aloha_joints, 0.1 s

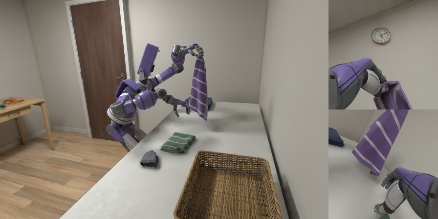R joints 92 77 -45 121 80 -54 13, 527 -240 937, 22 13 -97, 83 49 26, 55, tips 15 12 125, 21 81 125, 4 82 125, -13 82 122. L joints 154 22 -69 89 45 -67 58, 614 -36 1325, 75 -24 -62, -59 19 -79, 1, tips 15 -38 124, 21 -53 126, 6 -54 127, -13 -48 122. Torso joints 290. Base. Camera 878 -1534 1393, -34 89 -30, 94 34 -5
[2.680, 0.376, -1.200, 1.558, 0.787, -1.176, 1.005, 0.01, 0.015, -0.038, 0.124, 0.021, -0.053, 0.126, 0.006, -0.054, 0.127, -0.013, -0.048, 0.122, 1.609, 1.343, -0.782, 2.112, 1.399, -0.939, 0.226, 0.57, 0.015, 0.012, 0.125, 0.021, 0.081, 0.125, 0.004, 0.082, 0.125, -0.013, 0.082, 0.122, 0.290, 0.000, 0.000, 0.000]

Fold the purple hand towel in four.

[2.656, 0.351, -1.234, 1.588, 0.737, -1.267, 1.075, 0.00, 0.021, -0.078, 0.102, 0.019, -0.027, 0.113, 0.005, -0.039, 0.118, -0.013, -0.048, 0.122, 1.608, 1.342, -0.783, 2.111, 1.398, -0.938, 0.226, 0.58, 0.015, 0.011, 0.125, 0.021, 0.082, 0.125, 0.004, 0.082, 0.125, -0.013, 0.082, 0.122, 0.290, 0.000, 0.000, 0.000]
